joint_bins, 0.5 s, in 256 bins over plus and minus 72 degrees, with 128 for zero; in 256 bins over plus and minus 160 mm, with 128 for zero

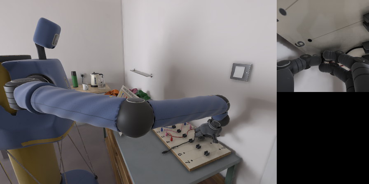R joints 90 35 -97 60 -57 29 -42, 1036 -223 36, 16 57 -80, -96 27 0, 0, tips 0 -15 158, 15 9 159, -15 1 155. Torso joints 562. Base. Camera 519 -889 566, 13 95 -29, 99 -14 -1

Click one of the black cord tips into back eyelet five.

129 128 128 128 127 128 128 23 128 121 129 128 137 129 128 138 129 128 128 128 128
